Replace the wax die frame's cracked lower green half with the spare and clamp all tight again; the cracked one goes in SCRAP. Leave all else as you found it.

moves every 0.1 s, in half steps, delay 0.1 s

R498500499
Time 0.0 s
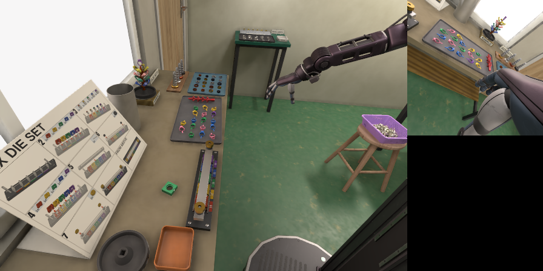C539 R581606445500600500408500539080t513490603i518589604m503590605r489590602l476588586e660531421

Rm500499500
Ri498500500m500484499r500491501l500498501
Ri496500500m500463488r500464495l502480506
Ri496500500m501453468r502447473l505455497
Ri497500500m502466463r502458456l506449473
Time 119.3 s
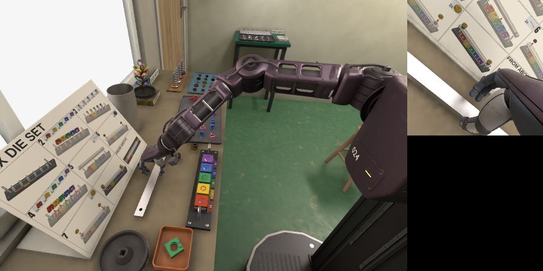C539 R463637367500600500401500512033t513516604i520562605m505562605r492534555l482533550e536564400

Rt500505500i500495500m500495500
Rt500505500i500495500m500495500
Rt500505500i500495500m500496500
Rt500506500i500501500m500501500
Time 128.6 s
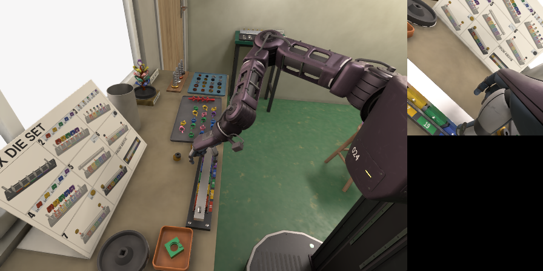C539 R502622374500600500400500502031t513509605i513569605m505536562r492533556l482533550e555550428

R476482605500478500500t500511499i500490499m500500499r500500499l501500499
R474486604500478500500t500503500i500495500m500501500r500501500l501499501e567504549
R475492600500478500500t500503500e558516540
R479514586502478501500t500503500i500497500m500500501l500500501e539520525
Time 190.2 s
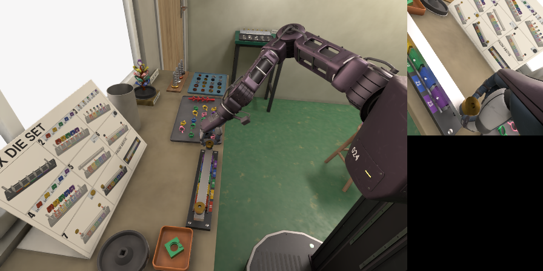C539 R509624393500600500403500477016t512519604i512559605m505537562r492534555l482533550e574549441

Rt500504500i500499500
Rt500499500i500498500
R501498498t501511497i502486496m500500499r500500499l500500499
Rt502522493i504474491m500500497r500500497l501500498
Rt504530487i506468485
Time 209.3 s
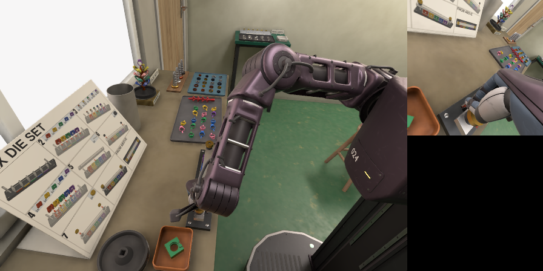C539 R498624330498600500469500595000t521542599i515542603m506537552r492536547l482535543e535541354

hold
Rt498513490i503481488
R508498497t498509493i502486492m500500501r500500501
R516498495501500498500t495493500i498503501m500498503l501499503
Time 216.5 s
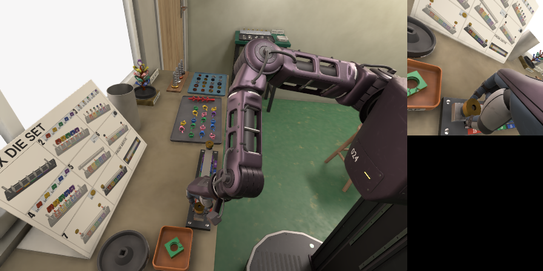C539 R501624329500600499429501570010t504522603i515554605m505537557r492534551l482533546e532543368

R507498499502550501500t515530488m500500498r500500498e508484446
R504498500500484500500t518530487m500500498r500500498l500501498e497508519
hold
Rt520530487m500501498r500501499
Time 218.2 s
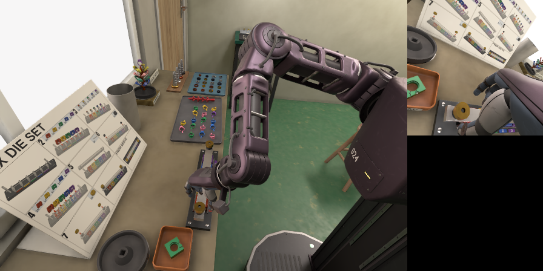C539 R503613329500600499415500552033t511508605i513570605m505537562r492533553l482533549e536532372

R557430491500464500500t501500500r499501502
R563436492500468500500l500500501
R554450492500474500500
R537468495501482498500
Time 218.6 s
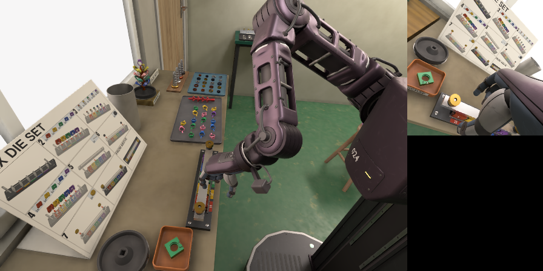C539 R513602328500600499406500534033t512508605i513570605m505537562r491534555l482533550e540521376

R518484496
hold
R501500498
hold
hold
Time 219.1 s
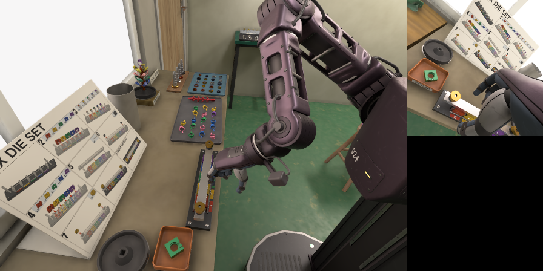C539 R516599328501600499404501529033t512508605i513570605m505537562r491534555l482533550e543518378

hold
hold
R499500497
hold
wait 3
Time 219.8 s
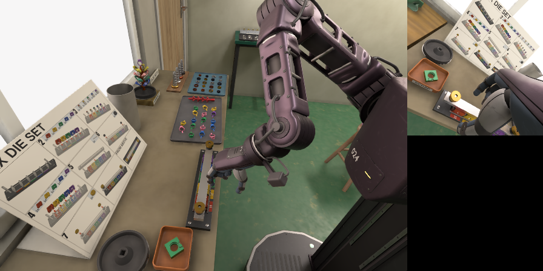C539 R516599328501600499404501529033t512508605i513570605m505537562r491534555l482533550e542518378

hold
hold
hold
hold
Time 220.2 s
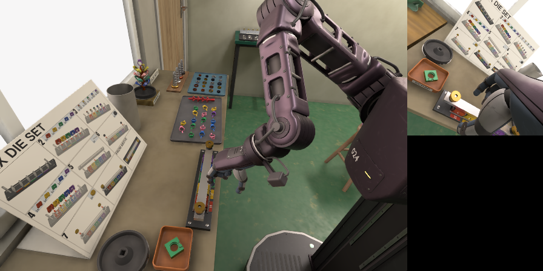C539 R516599328501600499404501529033t512508605i513570605m505537562r491534555l482533550e542518378

hold
hold
hold
hold
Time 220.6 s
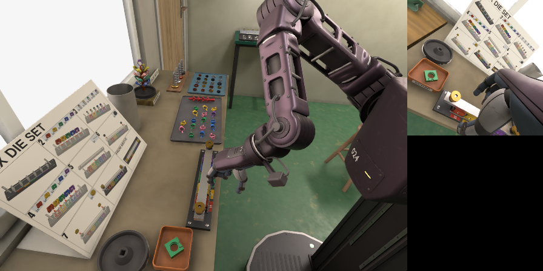C539 R516599328501600499404501529033t512508605i513570605m505537562r491534555l482533550e542518378

done
